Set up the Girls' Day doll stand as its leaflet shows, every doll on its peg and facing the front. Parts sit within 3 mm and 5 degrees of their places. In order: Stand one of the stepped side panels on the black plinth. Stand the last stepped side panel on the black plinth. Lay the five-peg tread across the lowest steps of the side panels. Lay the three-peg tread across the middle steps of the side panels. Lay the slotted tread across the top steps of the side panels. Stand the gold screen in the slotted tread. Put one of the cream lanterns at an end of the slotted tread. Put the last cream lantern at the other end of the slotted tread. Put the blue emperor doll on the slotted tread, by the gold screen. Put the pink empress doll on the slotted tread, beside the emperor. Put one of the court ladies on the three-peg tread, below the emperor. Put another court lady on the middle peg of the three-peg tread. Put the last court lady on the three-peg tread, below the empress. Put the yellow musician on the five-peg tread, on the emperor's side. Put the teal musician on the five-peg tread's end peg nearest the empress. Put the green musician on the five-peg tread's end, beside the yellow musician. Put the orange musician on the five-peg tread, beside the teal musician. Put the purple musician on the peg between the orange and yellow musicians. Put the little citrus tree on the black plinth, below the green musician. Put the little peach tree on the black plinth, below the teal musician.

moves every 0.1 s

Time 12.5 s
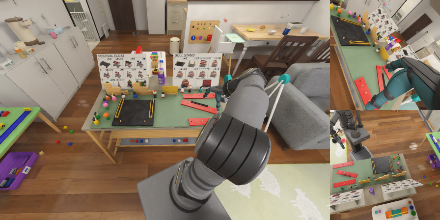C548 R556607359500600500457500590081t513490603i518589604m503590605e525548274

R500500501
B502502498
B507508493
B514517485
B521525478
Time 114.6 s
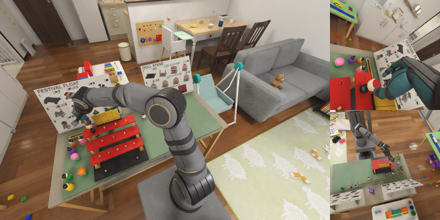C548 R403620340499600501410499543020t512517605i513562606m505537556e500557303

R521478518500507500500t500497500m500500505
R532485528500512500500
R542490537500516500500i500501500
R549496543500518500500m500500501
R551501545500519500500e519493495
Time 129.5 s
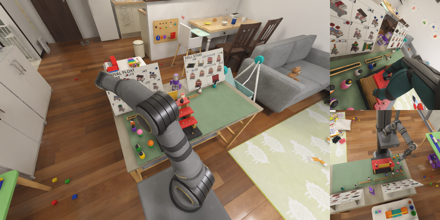C548 R464623373506600494569500572023t513515604i513564605m505537562e498561299

R540529539496502496500
R539530539497502496500
R538532538497502496500
R537533537497501496500
R537535536497501497500
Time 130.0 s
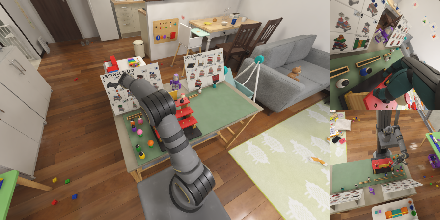C548 R481638390513598487571500570023t513515604i513564605m505537562e498568310

R535536535497501497500
R532537532497501497500
R526535527498501497500
R521533521498501498500
R515528514499500499500
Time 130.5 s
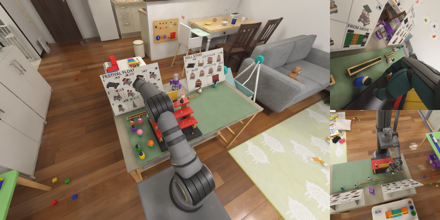C548 R489652406516597482573500568023t513515604i513564605m505537562e493578325

R510524509
R505514504
hold
R500501500
hold
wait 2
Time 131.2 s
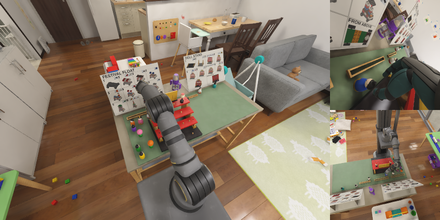C548 R490657407516597483573500568023t513515604i513564605m505537562e493582328

hold
hold
R500500499
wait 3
R501510500500501500500
R501520500499502499500
R501526501
R500523501500501500500
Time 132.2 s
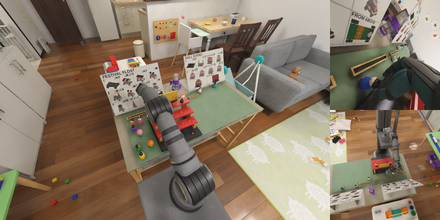C548 R495664403517597481574500568023t513515604i513564605m505537562e497587325

R500514500
R501506500
R501501500
Rt500503500i500497500
Rt500505500i500495500
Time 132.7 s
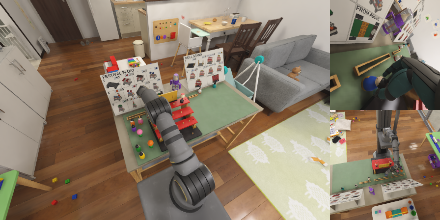C548 R490666407516597482574500567022t513515604i513563605m505537562e491587330

Rt500505500i500495500
Rt500505500i500495500
Rt500504500i500495500
Rt500504500i500495500
Rt500501499i500497499
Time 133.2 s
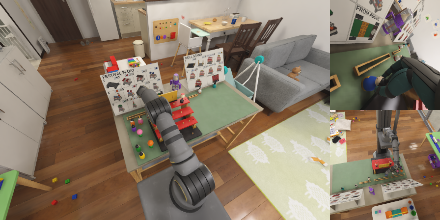C548 R490666407516597482574500567013t513521605i513557606m505537562e491587330

Rt500506498i501494498m500500499
Ri501493498m500500497
Rt501507499
Rm500500497
Rm500500497
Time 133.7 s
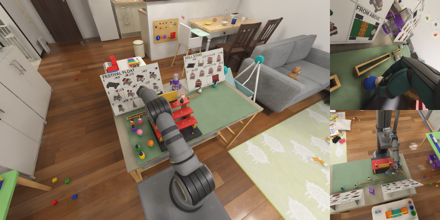C548 R490666407516597482574500567013t513521604i513556605m506537558e491587330

hold
hold
R500489500m500500497
R500476500
R500460500
R501450499500499500500
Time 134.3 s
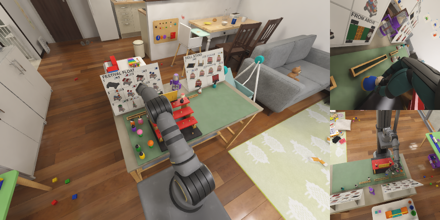C548 R490659407516597482574500567013t513521604i513556605m506537554e492583328

R501441499500497500500
R501436498500494500500
R501434497500491500500e514470484
R501434496500488500500
R502435496499484500500
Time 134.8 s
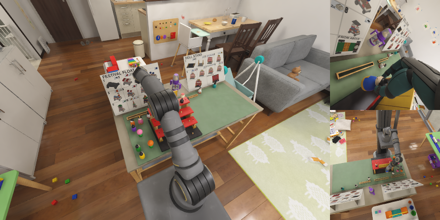C548 R490631406518597484567500574013t513521604i513556605m506537554e497570321

R502438495499480499500
R502445494500478499500
R502452493500477500500
R503460493500477500500
R503466494500477500500
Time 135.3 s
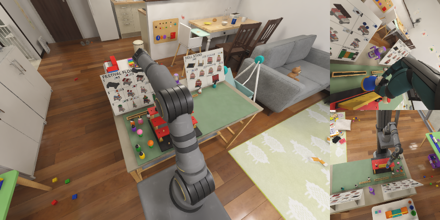C548 R496609400523597491538500592013t513521604i513556605m506537554e510561307

R502471494500477500500
R502475494500478500500
R502478494500478500500
R502481494500477500500
R503483494500477500500
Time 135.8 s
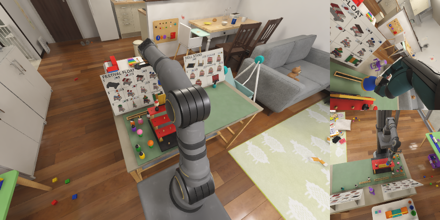C548 R497598397525597499503500600013t513521604i513556605m506537554e516555299

R503486494500477500500
R502488493500477501500
R502489494500477501500
R502491494500477500500
R503493494500477500500t499507499
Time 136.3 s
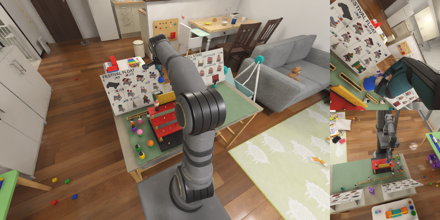C548 R498593395523597508468500595013t513521604i513556605m506537554e521552292

R503494494500477500500
R503495494500477500500
R503496494500477500500
R502498494499477500500
R503499494500477500500
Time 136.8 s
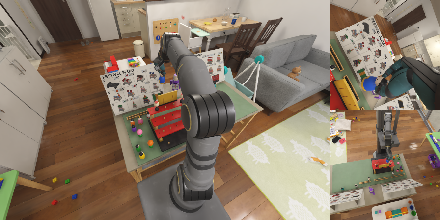C548 R499591392519597516437500577013t512521605i513556605m506537554e524551290

R503500494500477500500
R503501494500477500500
R503502494500476500500
R503504495500476500500
R503505495500477500500t502507498
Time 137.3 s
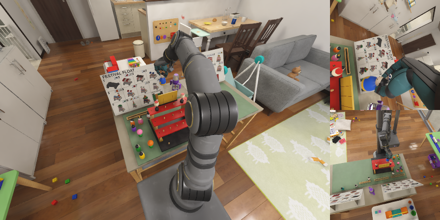C548 R500591389512597522413500550013t512521605i513556605m506537554e526551291

R502506495500477500500
R503506494500477500500
R503508494500477499500
R503509495500477499500
R503511495500477500500
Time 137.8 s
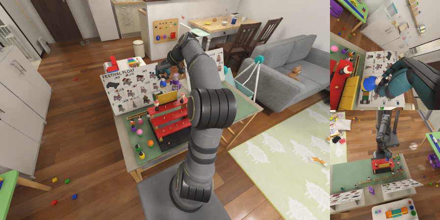C548 R501595387504597525401500516012t513522604i513556605m506537554e528553296

R503511495500477500500
R503513494499477500500
R503514495499477500500
R503517495500477500500
R503518495500477500500
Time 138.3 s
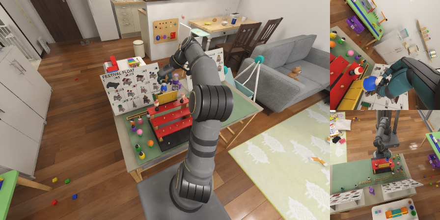C548 R502601384495597524402500480012t513522604i513556605m506537554e530556303

R503521494500477500500
R503525495500478500500
R503532495500478500500
R502538496500480500500
R501540498500485500500
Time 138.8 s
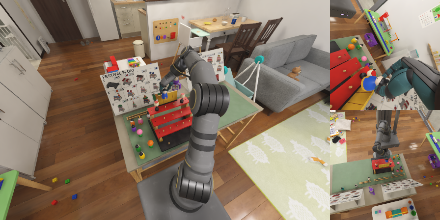C548 R503613382487597522415500448012t513522604i513556605m506537554e532560310

R500538501499491499500
R500533505t499506499
R500527507500499500500
R500517505
hold
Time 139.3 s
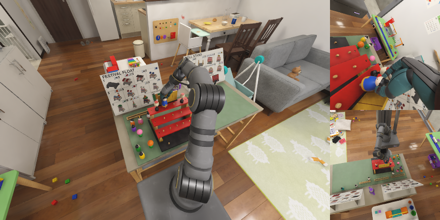C548 R502627383485597520419500441013t512521604i513556605m506537554e533565315

hold
hold
R502499500500501498500
R504500501499501498500
R504502501499501498500
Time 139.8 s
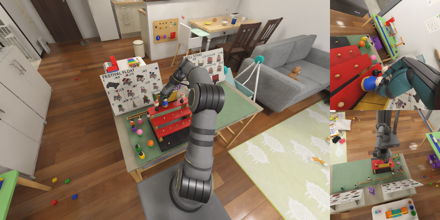C548 R503628383487597520419501442013t512521604i513556605m506537554e533565315

R502505500t501507499
R501506500
R500508500
R500508500
R500508500
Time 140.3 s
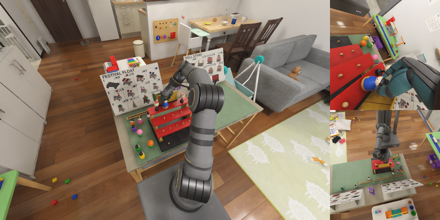C548 R504631383488597519418501442013t512522605i513556605m506537554e533565316

R500505500
hold
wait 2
R500499500t501503499i501497499
Rt500499500i500499500
Ri500501500
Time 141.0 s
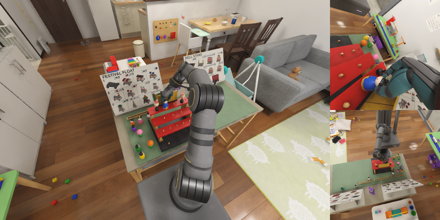C548 R504632383488597519418501442014t512520605i513557605m506537554e533565316

R500497501t500499500i500502500
R500489501t500498500i500503500
R500480500t500497500i500503500
R499473500t500497500m500500502
R497470499i500502500m500500505
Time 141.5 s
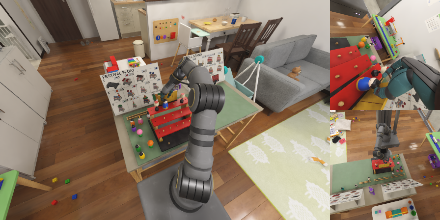C548 R503625383488597520418501442019t512517605i513561605m506537555e532565315

R492473499501501499500t500497500i500503500
R486479498501502499500m500500505
R473486497502504497500m500500504
R461494496502507496500
R451505495503509495500
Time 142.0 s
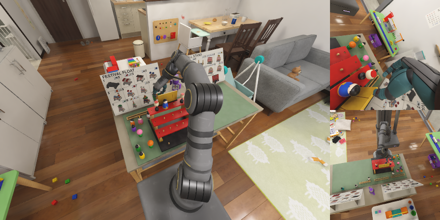C548 R493618382493597522415506448022t512515605i513563605m506537562e529561312

R445515494504509495500
R445525494504509494500
R447533494504509495500
R452540495503508495500
R458545496503507496500
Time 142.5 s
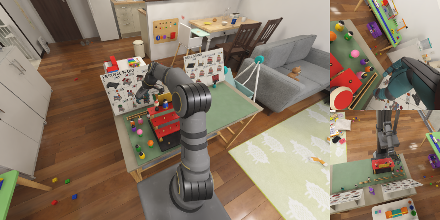C548 R470631380505596528410516460022t512515605i513563605m506537562e520561310

R465550497502506496500
R472551497502505497500
R481549498
R488543499501502499500
R494536500
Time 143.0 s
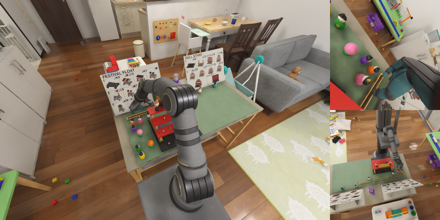C548 R460653379510595529408521466022t512515605i513563605m506537562e514567316

R497528499
R500517500
hold
hold
hold
R501510500
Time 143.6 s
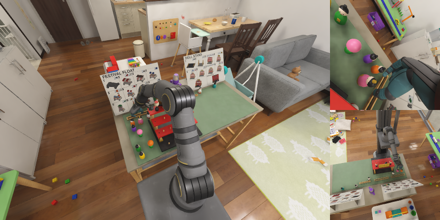C548 R459659379511595529408521466022t512515605i513563605m506537562e513569319

R502520500501499500500
R503526500
R502523500
R501515500
hold
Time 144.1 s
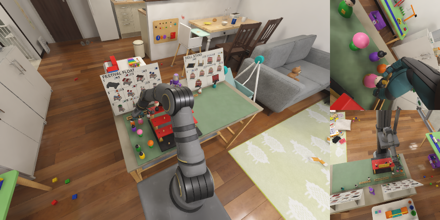C548 R460668379510595530409521465022t512515605i513563605m506537562e513573322

hold
Rt501504500i500497500
Rt501506500i500495500
Ri500495500
Rt500505500i500495500
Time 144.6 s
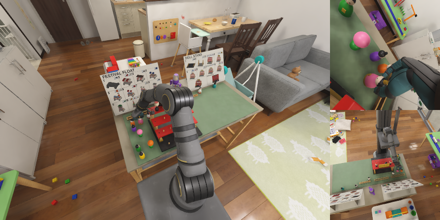C548 R460668379510595530409521465015t513520605i513559605m506537562e513573322

Rt500505500i500495500
Rt500505500i500495500
Rt500503499i500496499
Rt500506498i501493498m500500497
hold
Rt500509498i501492498
